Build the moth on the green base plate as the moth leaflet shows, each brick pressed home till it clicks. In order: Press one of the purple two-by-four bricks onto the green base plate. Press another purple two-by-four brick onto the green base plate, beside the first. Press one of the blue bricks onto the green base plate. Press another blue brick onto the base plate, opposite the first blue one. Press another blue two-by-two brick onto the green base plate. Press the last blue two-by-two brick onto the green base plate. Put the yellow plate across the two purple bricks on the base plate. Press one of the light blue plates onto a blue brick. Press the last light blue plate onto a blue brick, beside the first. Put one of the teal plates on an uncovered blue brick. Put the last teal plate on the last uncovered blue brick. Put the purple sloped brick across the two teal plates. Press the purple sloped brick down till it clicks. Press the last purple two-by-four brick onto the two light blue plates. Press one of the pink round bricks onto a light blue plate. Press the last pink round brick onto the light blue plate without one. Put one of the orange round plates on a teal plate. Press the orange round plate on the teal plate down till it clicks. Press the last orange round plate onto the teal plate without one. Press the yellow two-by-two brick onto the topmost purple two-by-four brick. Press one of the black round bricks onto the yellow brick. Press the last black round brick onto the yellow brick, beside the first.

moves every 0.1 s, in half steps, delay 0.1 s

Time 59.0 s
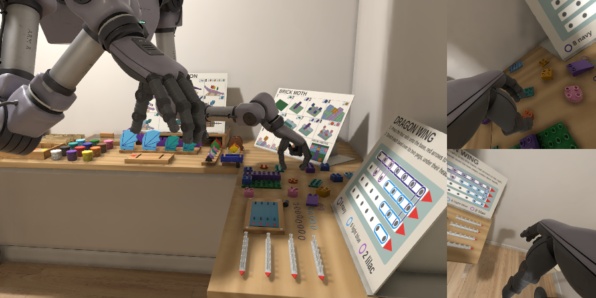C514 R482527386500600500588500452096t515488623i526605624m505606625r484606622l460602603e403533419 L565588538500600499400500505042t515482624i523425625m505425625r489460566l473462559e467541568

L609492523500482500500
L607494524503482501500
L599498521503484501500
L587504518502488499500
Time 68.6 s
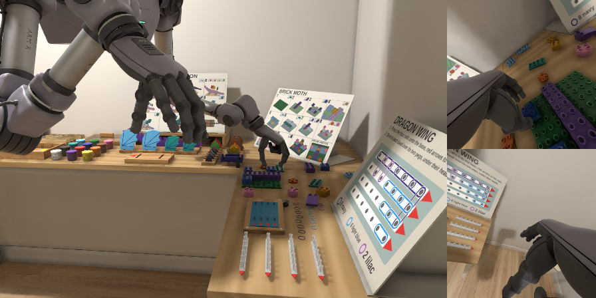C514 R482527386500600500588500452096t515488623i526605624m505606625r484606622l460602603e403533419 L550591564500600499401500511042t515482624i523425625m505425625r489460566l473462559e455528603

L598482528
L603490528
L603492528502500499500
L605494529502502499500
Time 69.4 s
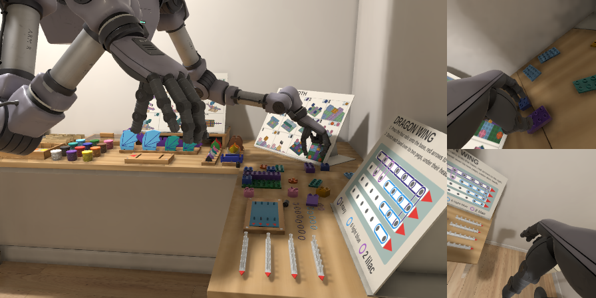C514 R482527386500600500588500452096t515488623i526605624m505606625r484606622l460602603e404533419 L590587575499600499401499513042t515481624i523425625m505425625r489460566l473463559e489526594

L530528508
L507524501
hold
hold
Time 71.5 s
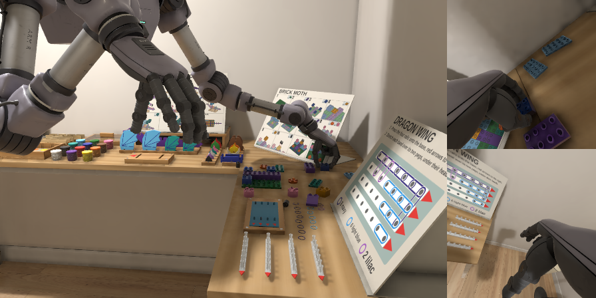C514 R482527386500600500588500452096t515488623i526605624m505606625r484606622l460602603e403533419 L597599577500600500401500513029t515476625i522432626m505432626r489460566l473463559e495528585

Lt501485496i500506498m500506497r500500499l500500499
Lt503469489i499513495m500513494r500500497l500500498
Lt505460482i498520493m500518492l500500497
Lm500518492r500500497
Li498520493m500519492r500500497l500500498
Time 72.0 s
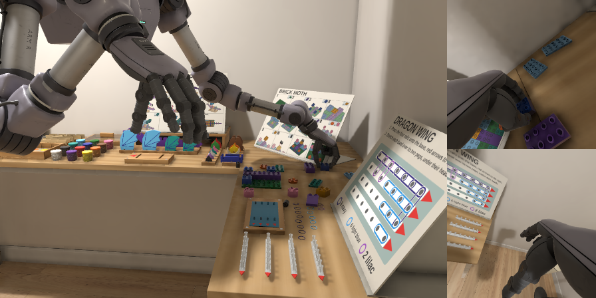C514 R482527386500600500588500452096t515488623i526605624m505606625r484606622l460602603e403533419 L597599577500600500401500513026t515473624i522433625m505432625r489460564l473463557e495528585

Li498521493l500500498
Lr500500497l500500498
hold
L500496500r500499497l500499498
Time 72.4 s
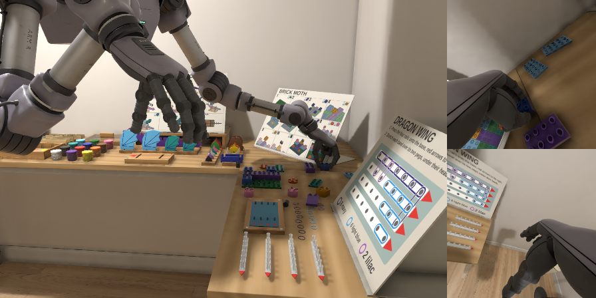C514 R482527386500600500588500452096t515488623i526605624m505606625r484606622l460602603e403533419 L597599577500600500401500513025t515472624i522432625m505432625r489460560l473463554e495528585

L500480500
L497462497
L477450482r500499498l500499498
L455450463
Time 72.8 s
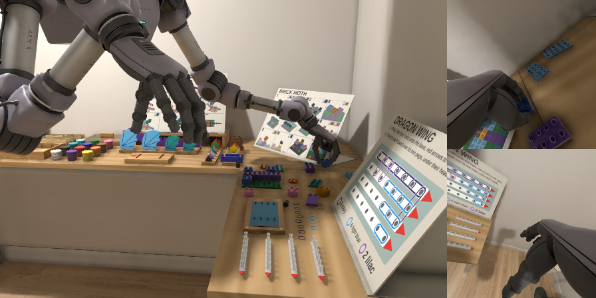C514 R482527386500600500588500452096t515488623i526605624m505606625r484606622l460602603e403533419 L596592575500600500401500513025t515472624i522432625m505432625r488459557l473461553e492528589

L433466445
L423484436r500498499l500499499
L418496430
L418500430
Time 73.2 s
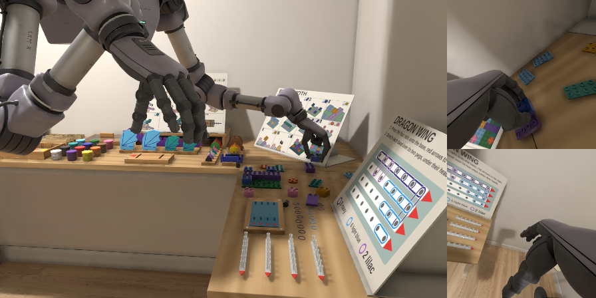C514 R482527386500600500588500452096t515488623i526605624m505606625r484606622l460602603e403533419 L581587563501600500401501513025t515472624i522432625m505432625r488457555l472460551e479532591

L417502428
L418502430
L419502431498500501500
L419502431
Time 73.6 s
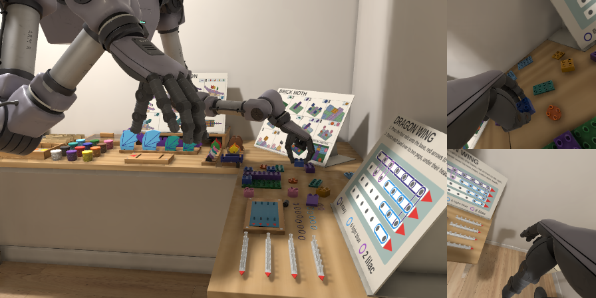C514 R482527386500600500588500452096t515488623i526605624m505606625r484606622l460602603e403533419 L564587549501600500401501513025t515472624i522432625m505432625r488457555l472460551e463538583

L416502430
L418506430
L426516437
L439526447
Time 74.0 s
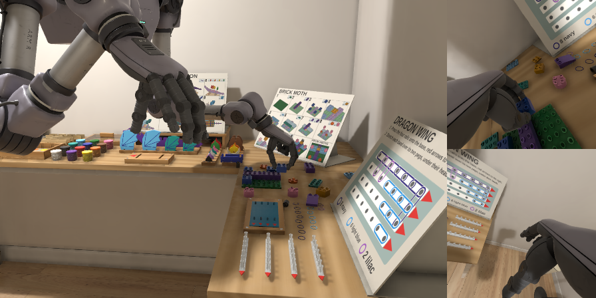C514 R482527386500600500588500452096t515488623i526605624m505606625r484606622l460602603e404533419 L547589535501600500401501513025t515472624i522432625m505432625r488457555l472460551e446540567

L461536467
L483540486
L497526499
hold
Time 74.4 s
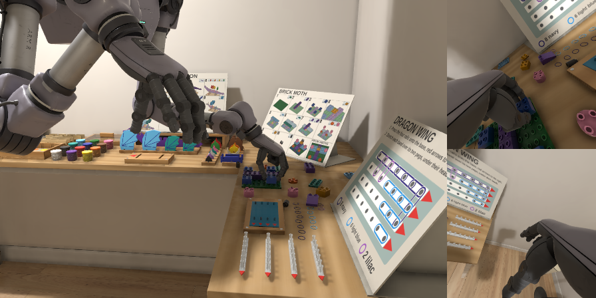C514 R482527386500600500588500452096t515488623i526605624m505606625r484606622l460602603e403533419 L542596531500600500401500513025t515472624i522432625m505432625r488457555l472460551e441540561

L500502500
hold
hold
L501502502497498499500
L501504502
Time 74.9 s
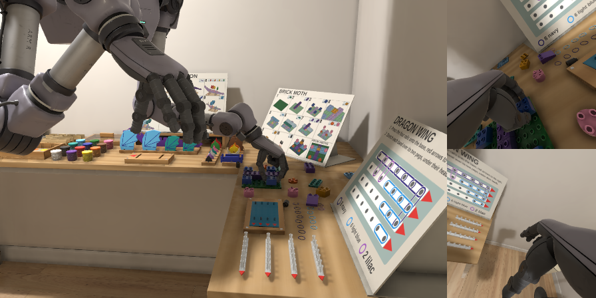C514 R482527386500600500588500452096t515488623i526605624m505606625r484606622l460602603e403533419 L542596531500600499401500513025t515472624i522432625m505432625r488457555l472460551e441540561

L501504502499500498500
L500504500
L500504500
L500504500
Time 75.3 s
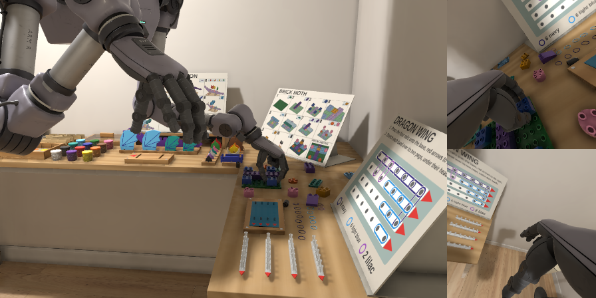C514 R482527386500600500588500452096t515488623i526605624m505606625r484606622l460602603e403533419 L542597531501600498401501512025t515472624i522432625m505432625r488457555l472460551e441540562

L500504500
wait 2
L500506500
L498512501
L497514499
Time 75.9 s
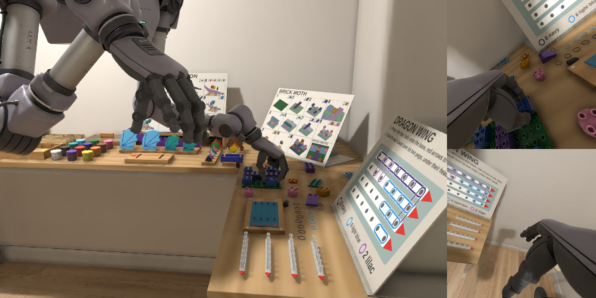C514 R482527386500600500588500452096t515488623i526605624m505606625r484606622l460602603e403533419 L542597531501600498401502512025t515473624i522433625m505433625r488457555l472460551e441540562

L496518500
L496518500
L496520500
hold
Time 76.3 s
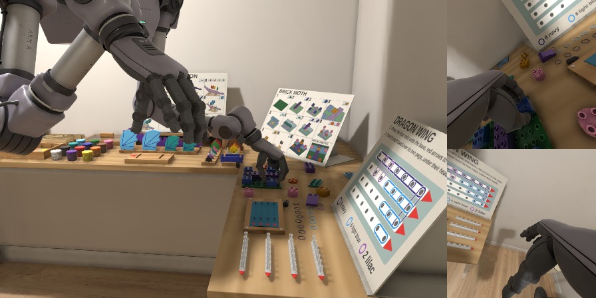C514 R482527386500600500588500452096t515488623i526605624m505606625r484606622l460602603e403533419 L542598531502600498401502512025t515473624i522433625m505433624r488457555l472460551e441540562

hold
L496510502t503470489i499515496m500514495
L500504500t501489498i500505499m500505499
L500502500t500501500i500500499m500501500
Li500499500m500499500
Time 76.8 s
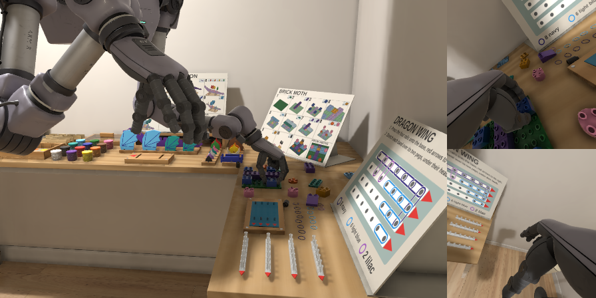C514 R482528386500600500588500452096t515488623i526605624m505606625r484606622l460602603e403533419 L542598531501600498401502512027t515474624i522433625m505433625r488457555l472460551e441540562

Lt500500499
Lt500500499i500499500m500499499
Lt500502500i500498500m500497500
Lt500507500i501493500m500493500r500501503l500501502
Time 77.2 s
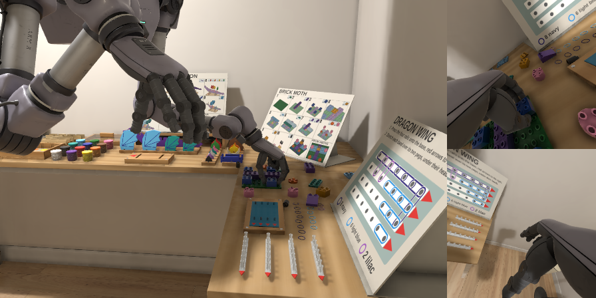C514 R482527386500600500588500452096t515488623i526605624m505606625r484606622l460602603e403533419 L542598531501600498401501512031t515476623i523431625m505431624r488457555l472460551e441540562

Lt500507501i501492501m500492501r500501505l501502505
Lt500505501i500495501m500496501r500501506l501502507
L500498500t500501500i500499500r500501505
L500486500t500499500i500502499r500501505l500500504
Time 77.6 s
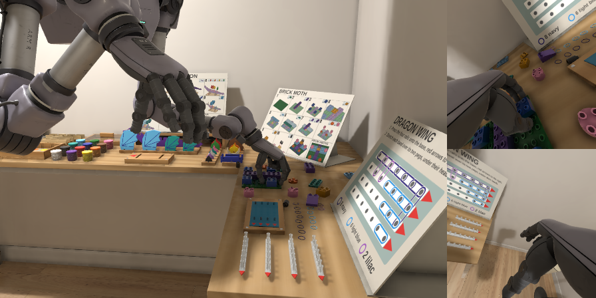C514 R482527386500600500588500452096t515488623i526605624m505606625r484606622l460602603e403533419 L542598531501600498401501512044t515483624i523424626m505424625r488458561l473462557e441540562

L500472500i500502500m500501500r500502504
L500460500
L500456500r500501502l500500501
L500470500
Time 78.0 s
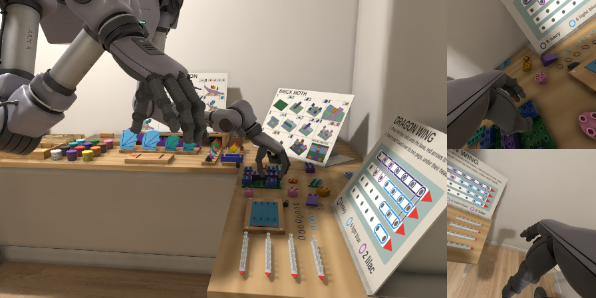C514 R482527386500600500588500452096t515488623i526605624m505606625r484606622l460602603e403533419 L542591531501600498401502512042t515482624i523425626m505425625r489460565l473462559e440540562

hold
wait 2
Li500498500
Lt500507501i501491501m500510495
Lt500518501i502480501m500523480
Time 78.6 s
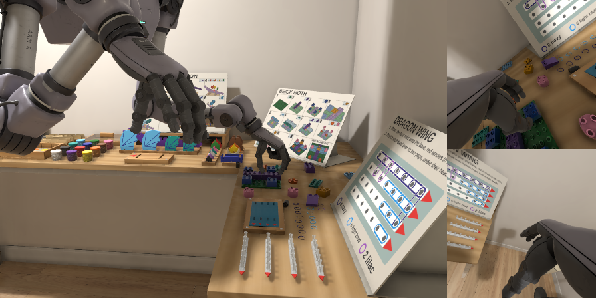C514 R482527386500600500588500452096t515488623i526605624m505606625r484606622l460602603e403533419 L542589531501600498401501512042t515482624i523425626m505425625r489460566l473462560e440540562

Lt500526500i502477500m500529461
Lt500524498i502479498m500521456
Lm500508471
Lt501506498
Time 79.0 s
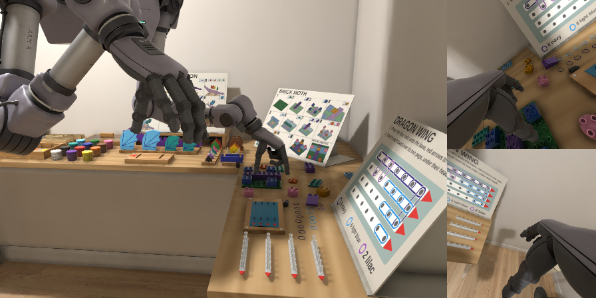C514 R482527386500600500588500452096t515488623i526605624m505606625r484606622l460602603e403533419 L542589531501600498401501512066t514509624i526398626m505456582r489460566l473462560e440540562

Lm500500496
hold
L505500498t500493502i500502501
L518500492t500489502i500506501
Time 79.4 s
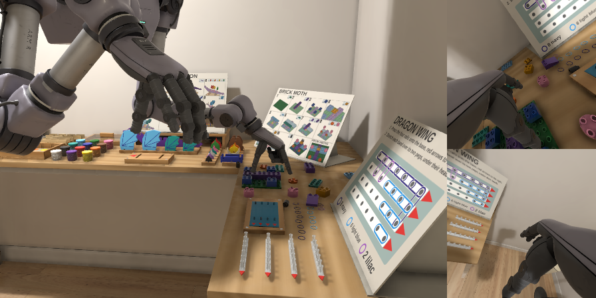C514 R482527386500600500588500452096t515488623i526605624m505606625r484606622l460602603e403533419 L542589531501600498401501512071t515512623i526396625m505456575r489460566l473462560e441540561

L533500485500498500500t500487501i499509501
L546500479500494500500t500488497i499510500
L555502475500490500500t500490494
L566502470500488500500t500490490
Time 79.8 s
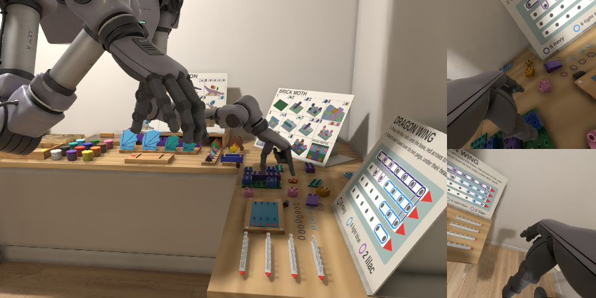C514 R482527386500600500588500452096t515488623i526605624m505606625r484606622l460602603e403533419 L549589528501600498400501510049t515496623i525408628m505456575r489460566l473462560e449541557

L573502467501488502500t500490487i500503497
L575502466501486502500t500490489i500506493
L577502465500486500500t500497494i500509489
L575502466502486499500t500497498i500509486
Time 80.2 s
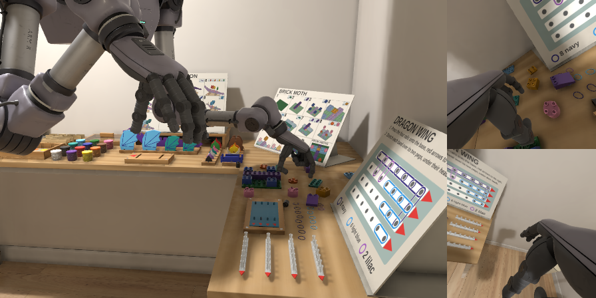C514 R482527386500600500588500452096t515488623i526605624m505606625r484606622l460602603e404533419 L564590521500600499400500500033t516484610i524415622m505456575r489460566l473462560e465541549

L575502466502486499500t500498499i500509490
L575502466502486499500t500494499i500501502m500500499
L573504467500488500500t500489497i499507501m500500497r500500498l500500498
L573504467501486502500t500499500i500501498m500500499r500500499l500501500
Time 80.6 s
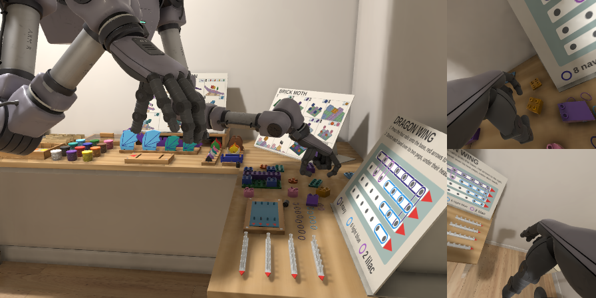C514 R482527386500600500588500452096t515488623i526605624m505606625r484606622l460602603e404533419 L579591514500600500400500490026t516480608i524422614m505456574r489460566l473462560e481537540

L567506470502488499500i500501495m500500501r500500501
L558512472502490499500i500498497r500500501l500500501
L542520481500492500500i500501499m500500501
L525524491t500501500i500502500
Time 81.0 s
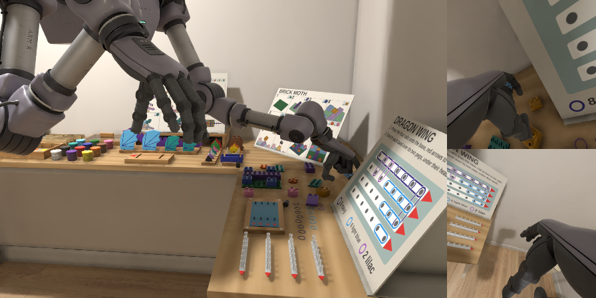C514 R482527386500600500588500452096t515488623i526605624m505606625r484606622l460602603e404533419 L592593508499600500402499482024t516480608i524425610m505456574r489460566l473463559e495530532

L507522497
hold
hold
L500500500
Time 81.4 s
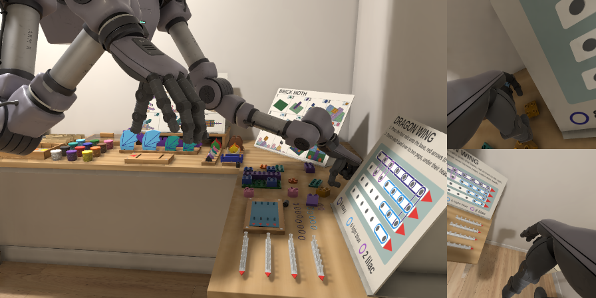C514 R482527386500600500588500452096t515488623i526605624m505606625r484606622l460602603e403533419 L594596507499600500402499481024t516481608i523426610m505456574r489460566l473462560e497529532

hold
L500510500
L500528500
L499542498
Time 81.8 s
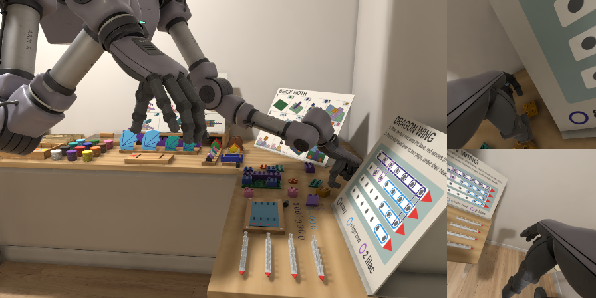C514 R482527386500600500588500452096t515488623i526605624m505606625r484606622l460602603e403533419 L594599507499600500402499481024t516481608i523427610m505456574r489460566l473462560e497528531

L501546497501500497500
L502536499
L500520500
L498508501
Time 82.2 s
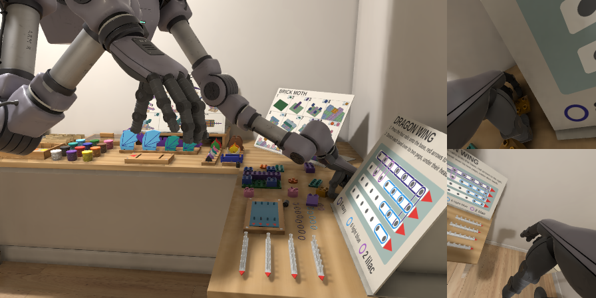C514 R482527386500600500588500452096t515488623i526605624m505606625r484606622l460602603e403533419 L595605507501600500402501481024t516481608i523428609m505456574r489460566l473462560e500526530

Li500498501
hold
Lt500496501i500502501
Lt500494501i500504501
hold
Li500504501
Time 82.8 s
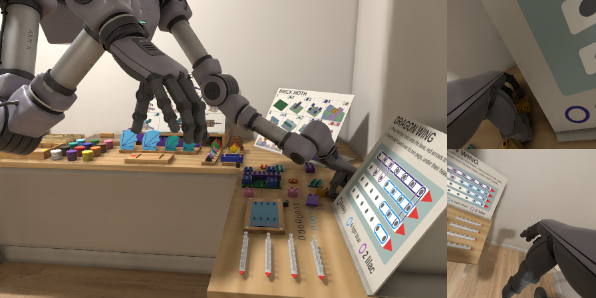C514 R482527386500600500588500452096t515488623i526605624m505606625r484606622l460602603e403533419 L595605507501600500402501481018t515477608i523431609m505456574r489460566l473462560e501526530

Li499504501
Li499504501
Lt501500500i500502499
Lt501492497i499508496m500500497r500500498l500500498
Lt502485495i499513493r500500497
Lt502484495i499515493m500500497l500500497
